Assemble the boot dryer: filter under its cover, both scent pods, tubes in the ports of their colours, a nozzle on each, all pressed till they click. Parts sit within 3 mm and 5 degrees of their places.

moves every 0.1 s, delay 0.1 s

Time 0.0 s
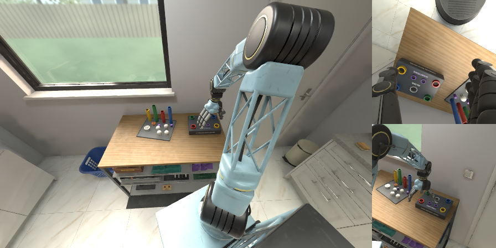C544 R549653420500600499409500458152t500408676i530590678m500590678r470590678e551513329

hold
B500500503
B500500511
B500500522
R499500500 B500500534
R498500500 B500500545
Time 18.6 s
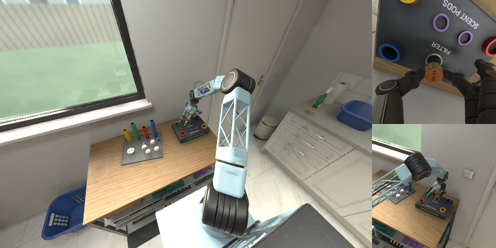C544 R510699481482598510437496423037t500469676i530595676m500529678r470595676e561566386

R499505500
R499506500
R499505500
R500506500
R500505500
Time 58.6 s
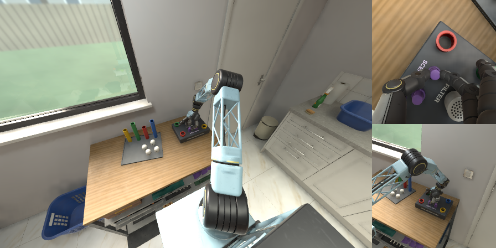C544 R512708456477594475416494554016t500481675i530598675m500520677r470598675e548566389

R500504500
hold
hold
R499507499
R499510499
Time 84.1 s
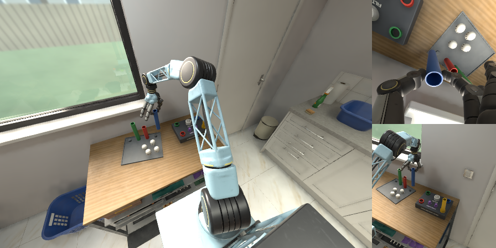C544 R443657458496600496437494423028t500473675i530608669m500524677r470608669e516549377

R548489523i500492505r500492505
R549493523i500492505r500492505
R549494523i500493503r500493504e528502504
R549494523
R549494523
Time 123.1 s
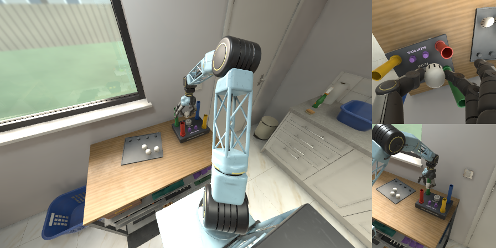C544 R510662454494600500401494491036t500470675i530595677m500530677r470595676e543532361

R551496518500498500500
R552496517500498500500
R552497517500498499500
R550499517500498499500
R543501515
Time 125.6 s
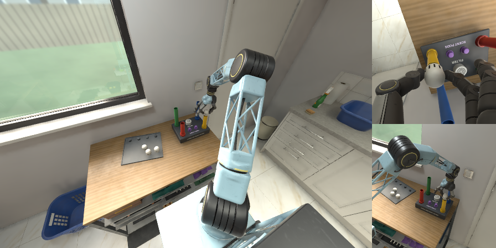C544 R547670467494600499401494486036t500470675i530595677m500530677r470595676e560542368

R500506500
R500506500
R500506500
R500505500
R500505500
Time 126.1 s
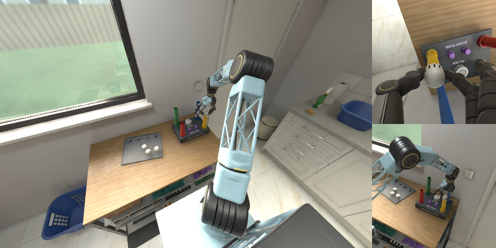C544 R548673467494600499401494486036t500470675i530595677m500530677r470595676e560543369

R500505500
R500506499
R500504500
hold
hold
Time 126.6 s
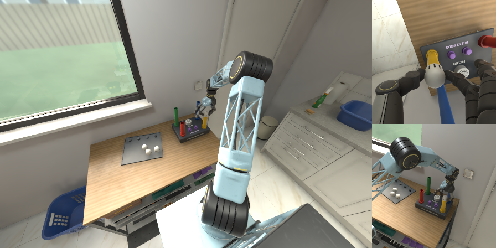C544 R548674467494600500401494486036t500470675i530595677m500530677r470595676e560544370

R500507499
R500510500
R500512500
R499514500
R499515499
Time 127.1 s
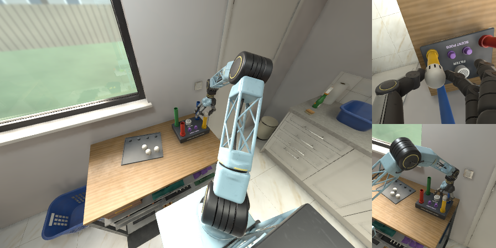C544 R548675468494600500401494486036t500471674i530595677m500530677r470595676e560544371

hold
R500510499
R500505499
R500501500
R499498500
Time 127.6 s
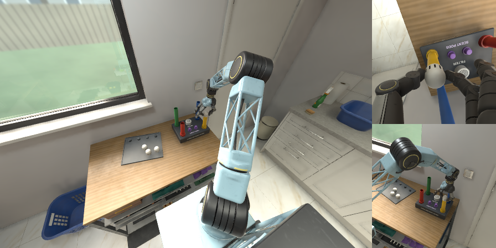C544 R548675467494600500401494486036t500471674i530595677m500530677r470595676e560544370

R499497499
hold
hold
R500498500t500517495m500472491
R500499500t500501500m500499500
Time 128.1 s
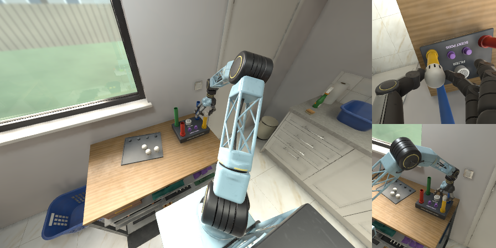C544 R547674467494600499401494486037t500470675i530595677m500530677r470595676e560544370

Rt500499500m500500501
Rm500500499
Rt500500499m500500499
Rt500500499
Rt500496500i500502499m500504500r500502499
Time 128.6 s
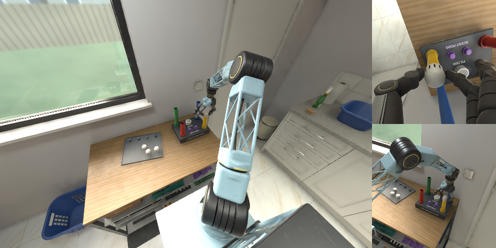C544 R547674467494600499401494486042t500468675i530595677m500533677r470595676e560544370

R500497500t500492500i500516491m500507500r500515492
R500488500t500492501i500521488r500517491
R499477498i500520487m500503501r500516490
R496468495t500497501i500515489r500516489
R490467488t500499500i500510492r500513490
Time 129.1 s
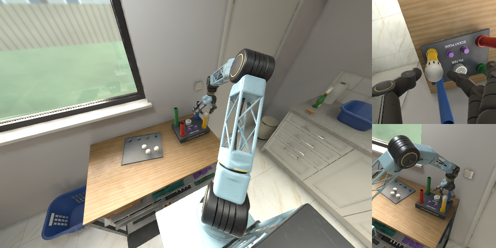C544 R547666466494600500401494486056t500460676i530617663m500539678r470615665e559540366

R478473476500499500500i500507494
R467483467499498500500r500503497
R459493465499495500500i500502498r500504496
R455501468499491500500
R453506470499488500500e488490490
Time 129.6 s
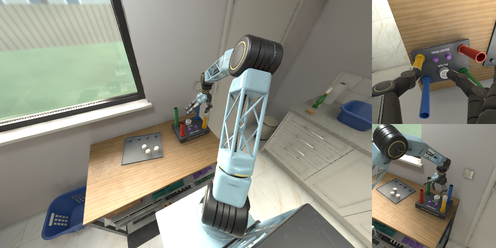C544 R530658451494600499402494479056t500459676i530624657m500539678r470621660e552528355

R452507473500487500500e489494494
R452508475500486500500
R450509476499485500500
R451509477499484500500
R450510477500484501500
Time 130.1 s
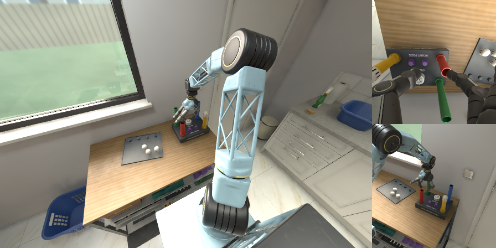C544 R504663438495600497411494454056t500459676i530624657m500539678r470621660e544526353

R451510477500484501500
R451509476500484500500
R450509476500484500500
R450509476500484500500
R451510477499485501500
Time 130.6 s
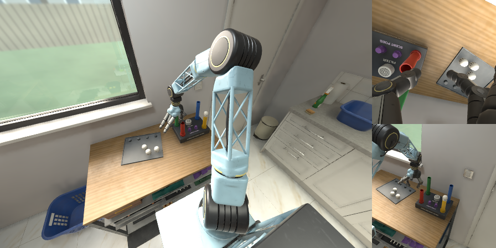C544 R478668426496600496428495430056t500459676i530624657m500539678r470621660e535527355

R451510477499485501500
R451510477500484500500
R451512477500484500500
R453518478500486500500
R459527480500487501500
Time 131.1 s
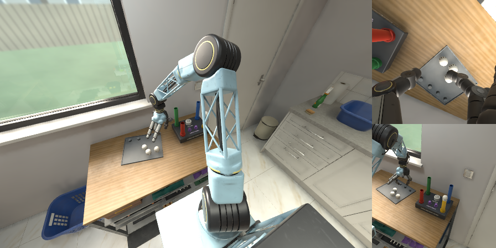C544 R452674414498600495451494413056t500459676i530624657m500539678r470621660e523532361

R467537483500489501500
R475545488500492501500
R484550493500495500500
R491550496500497500500
R496544498
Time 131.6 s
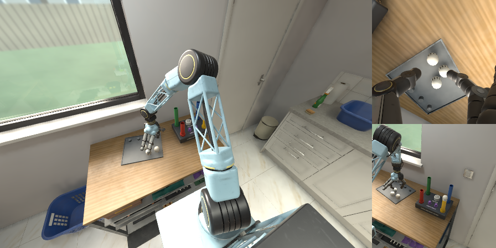C544 R440698408499600494463494407056t500459676i530624657m500539678r470621660e510545372

R499535499
R501525499
R501516500
R500507500
hold
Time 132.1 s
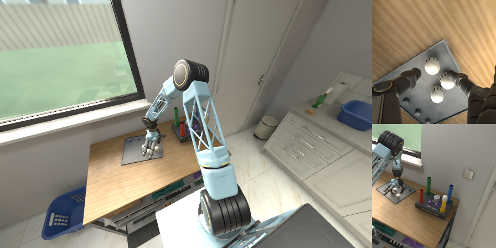C544 R440710408498600494463494407056t500459676i530624657m500539678r470621660e506552377

hold
hold
R500507501
R500515502501500501500
R500523502
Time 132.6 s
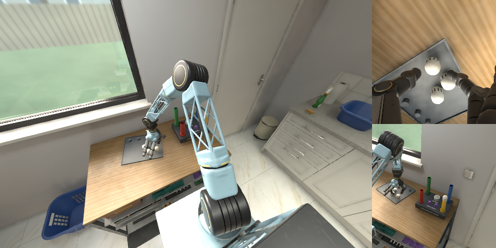C544 R440713408498600494463494407056t500459676i530624657m500539678r470621660e505554378

R500526501
R500522500
R499514500
R500506500
hold
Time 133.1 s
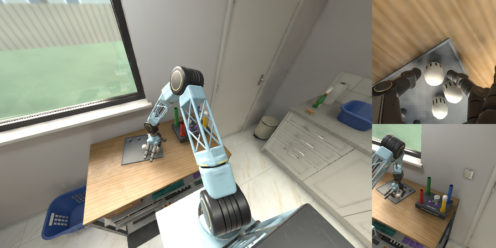C544 R439722409497600495463494407056t500459676i530624657m500539678r470621660e502560381

hold
hold
R500500499t500503500m500496500r500504497
R500501499t500505500m500495500
Rm500495500
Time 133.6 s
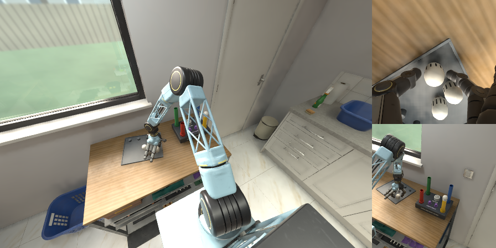C544 R439723408497600495463494407052t500461676i530624657m500536678r470623658e502560381

Rt500505500m500495500
Rt500505500m500495500
Rt500505500m500495500
Rt500505500m500495500
R500499500t500506499i500499501m500490497r500499501
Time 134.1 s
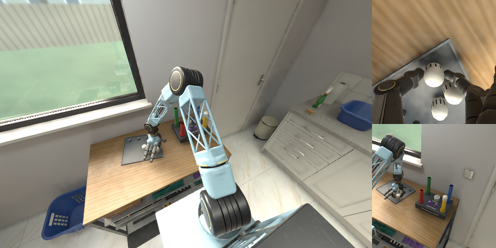C544 R440723408497600495463494407041t500467676i530624657m500531679r470625657e502560381

R500491500t500518494i500495505m500470489r500495505
R501480500t500530488i500493506m500454477r500493506
R502469501t500534485i500493506m500451474r500492506
R503461503t500535485i500492506m500450473r500491507
R506454507500501500500i500492506r500494504
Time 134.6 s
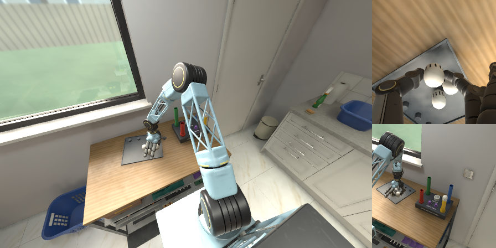C544 R440711409497600495463495407036t500469675i530617664m500529677r470612667e506552377

R512450511i500492506r500497502
R518452516499502499500t500533486i500492505
R523456522499502499500i500492505r500502499
R529463528499503500500
R533468532500503500500i500494503
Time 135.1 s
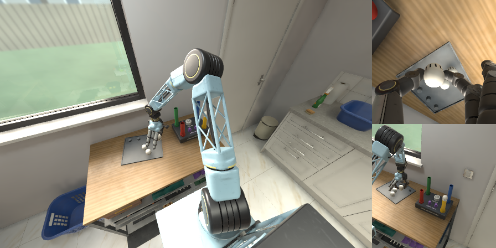C544 R450687419497600495460495409036t500469675i530605672m500529677r470607671e521540370

R536475535500504500500
R536479537500504500500i500496502
R537482537499504500500i500495502
R538482537500503500500
R538482537500503499500
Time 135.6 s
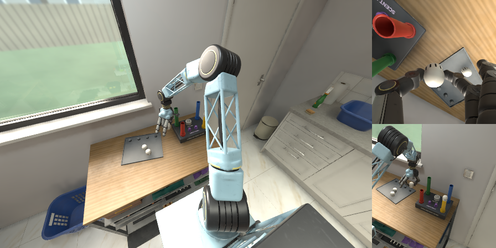C544 R469675437497600495454494411036t500469675i530597675m500529677r470608670e534539369

R538482536500504499500i500497501
R538482537500504500500
R538482537500504500500
R537481536501504499500
R537482536501503499500
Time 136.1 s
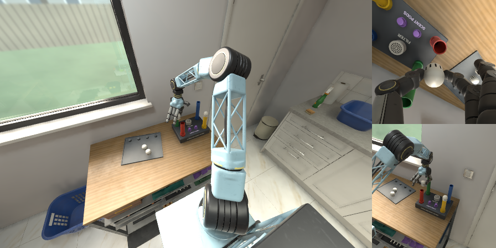C544 R490666457497600495448494415036t500469675i530594676m500529677r470608670e543542372

R537482537500503500500
R538482537500504500500
R537482537500504500500
R537481536501504499500
R538482537501504499500
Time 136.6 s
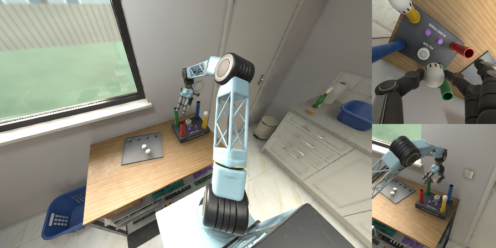C544 R509656476496600495443494418036t500469675i530594676m500529677r470608670e549549377

R538482537501503500500
R537483537500503500500
R536484535500504499500
R532488531
R526493525501503500500
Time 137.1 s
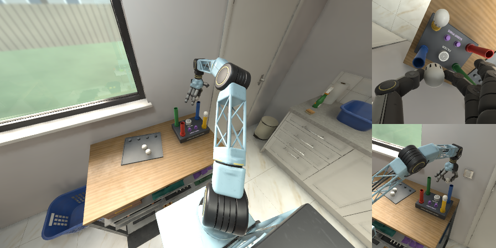C544 R529647494496600495438494422036t500469675i530594676m500529677r470608670e552561385

R516502516
R507509507
R501508502
hold
R500500500
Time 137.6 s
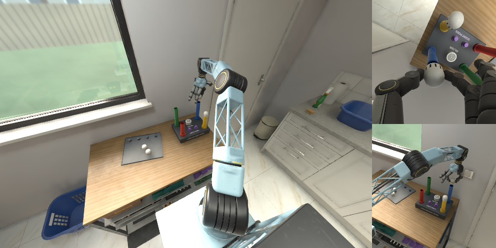C544 R533649499496600495436494423036t500469675i530594676m500529677r470608670e553566388

R500500500500500499500
hold
hold
R499502499
R499505500
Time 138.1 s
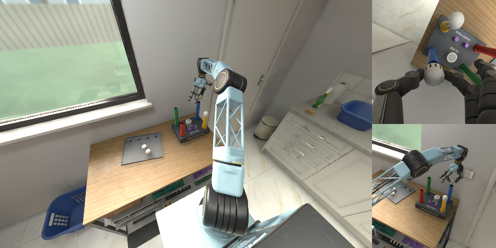C544 R533649499497600495436494423036t500469675i530594676m500529677r470608670e552566388

R499506500
R499506500
R499505500
R499505500
R499505500
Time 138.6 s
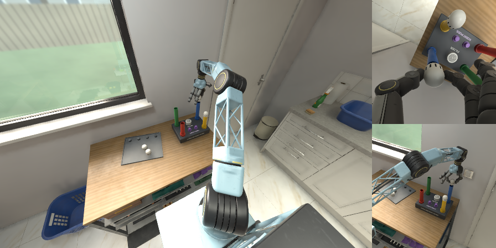C544 R532652499497600495436494423036t500469675i530594676m500529677r470608670e552567389

R499505500
R499505500
R499506500
R500505500
R500505500
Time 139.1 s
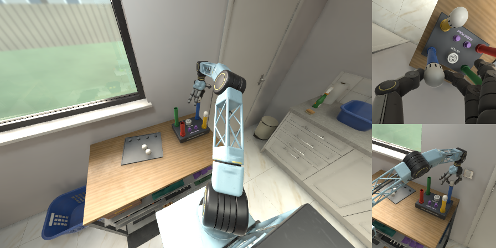C544 R532656499497600495436494423036t500469675i530594676m500529677r470608670e552568389

R500505500
R500505500
R500505500
R500505500
R500505500
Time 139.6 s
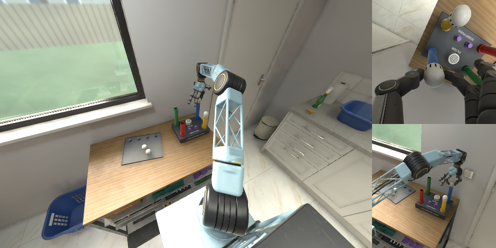C544 R532658499497600495436494423036t500469675i530594676m500529677r470608670e552569390

R500505499
hold
hold
R500503500
hold
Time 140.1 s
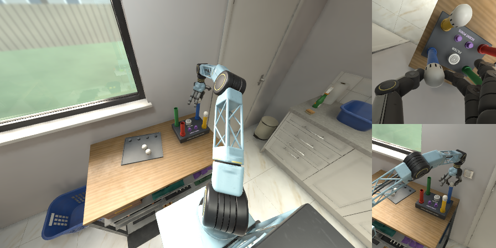C544 R532659499497600496436495423036t500469675i530594676m500529677r470608670e553569390

R500504500
R500507500
R500510500
R500513500
R500515500
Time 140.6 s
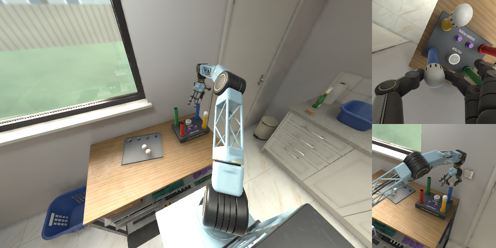C544 R532660500497600496436495423036t500470675i530594676m500529677r470608670e553569390

R500515500
hold
R500512499
R500507499
R500503500
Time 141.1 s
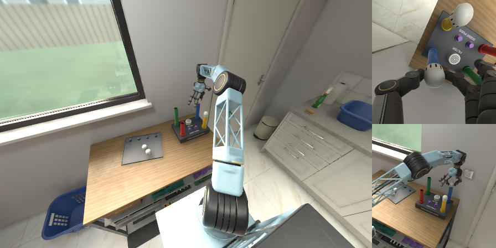C544 R532659500497600496436495423036t500470674i530594676m500529677r470608670e553569390

R500500500
R500499499
hold
hold
R500498500
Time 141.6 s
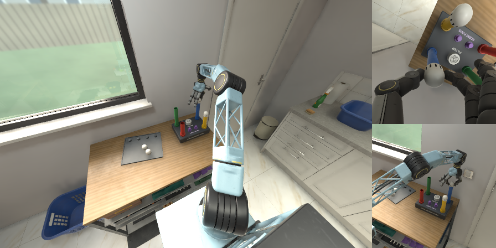C544 R532659499497600496436494423036t500469675i530594676m500529677r470608670e553569390

hold
hold
Rt500517494m500472490
R500499499t500500499m500499500
Rt500499500m500500501
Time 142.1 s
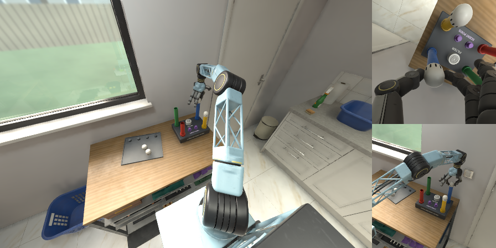C544 R532659499497600495436494423038t500468675i530594676m500529678r470608670e553569390

R500500500m500501500
Rt500501500
Rt500500499m500500499
Rt500496500i500502499m500504499r500501499
R500496499t500492501i500515492m500508500r500508494
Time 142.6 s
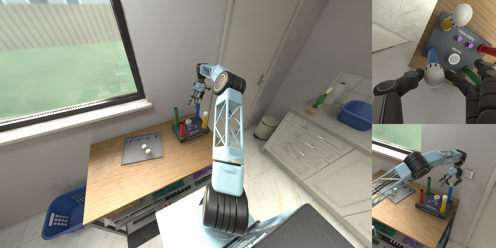C544 R532659499497600495436494423043t500466675i530594676m500532677r470608670e553569390

R500488499t500492501i500520489r500509493
R499477498t500496501i500517490m500504501r500511492
R496468496i500514490r500510492
R489466489i500512491
R478474476r500504496e501470481
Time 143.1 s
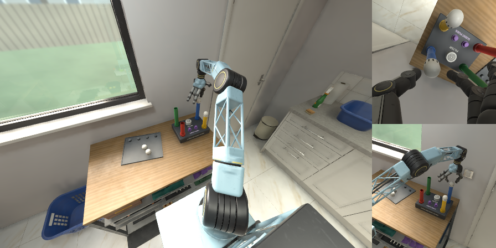C544 R530647497497600496436494423056t500460676i530619661m500539678r470622659e551563386

R468485465i500505496r500502498e501465476
R463499461r500502498e497467476
R461509462i500501499r500505496e493472480
R461517464e491478484
R462520465499500501500r500502498
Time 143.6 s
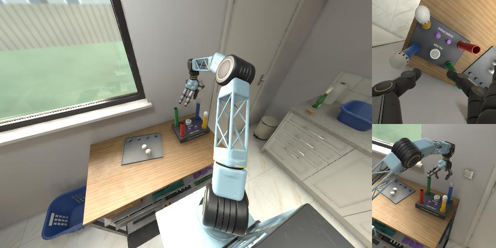C544 R511647478497600496436495423056t500460676i530624657m500539678r470625657e549547375

R462522466
R462522467
R463524467
R463524468
R462524468
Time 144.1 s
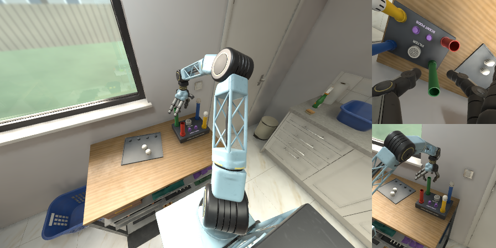C544 R491660461497600496436495423056t500460676i530624657m500539678r470625657e542541371

R462524467
R462524467
R463524467
R463524468
R462524468
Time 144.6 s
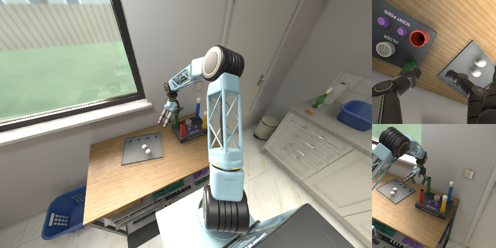C544 R472673444497600496436494423056t500460676i530624657m500539678r470625657e532540370

R462524467
R463525467
R463524467
R462524468
R462524467
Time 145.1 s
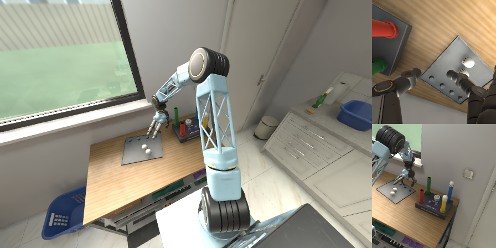C544 R451686427497600496436494423056t500460676i530624657m500539678r470625657e519541370

R462525467
R463525467
R463524468
R463524468
R466524470
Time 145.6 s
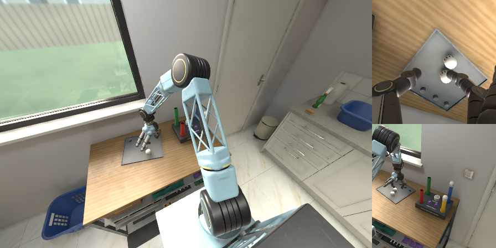C544 R432699410497600495436494423056t500460676i530624657m500539678r470625657e502546371

R471522475500500501500
R479519481
R490518491
R498515498
hold
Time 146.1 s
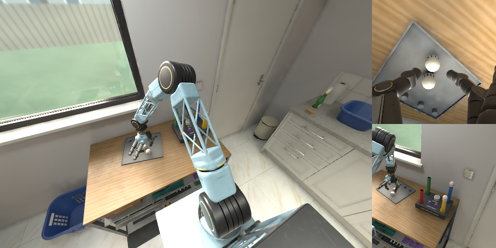C544 R423709402496600495436494423056t500460676i530624657m500539678r470625657e492552371

hold
R500499500
hold
hold
R501507500500499500500
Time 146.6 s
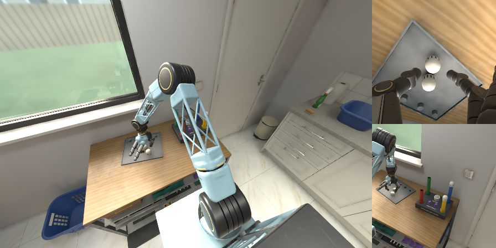C544 R423710402496600496436494423056t500460676i530624657m500539678r470625657e492552372

R501515500
R501524500
R501527500
R501522500
R500514500
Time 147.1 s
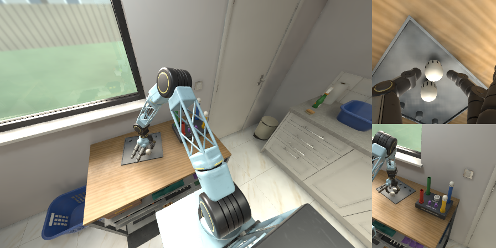C544 R423721402496600495437494423056t500460676i530624657m500539678r470625657e489559375

R500506499
R500502499
hold
hold
R501501500t500503500m500496500
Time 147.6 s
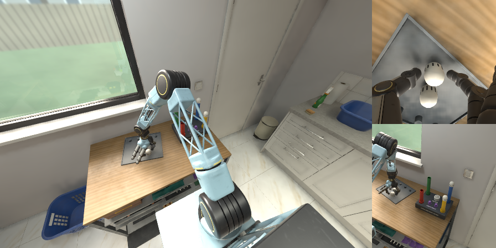C544 R423722402496600495437494423056t500460676i530624657m500539678r470625657e488560376

R501502500t500505500m500495500
Rt500505500m500495500
Rt500505500m500495500
Rt500505500m500495500
Rt500505500m500495500
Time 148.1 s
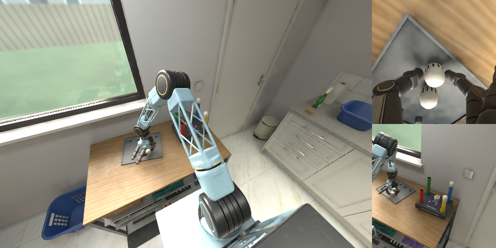C544 R423723402496600495437494423043t500466676i530624657m500532678r470625657e488560376

Rt500505500m500494500
R500499500t500506498i500499501m500489497r500499501
R500491500t500519493i500494505m500470488r500494505
R501482500t500531487i500493506m500454476r500493506
R504471502t500534486i500492506m500450474r500493506
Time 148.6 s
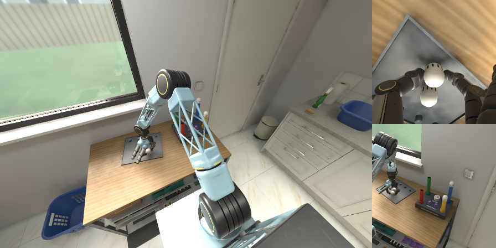C544 R423719402496600495437494423037t500469675i530620661m500529677r470620661e489558375

R508465505t500534486i500492506m500450474r500492506
R517462511i500492506r500492506
R525462515i500492505r500492506
R532464519i500492505r500492505
R535467521i500492505r500492505
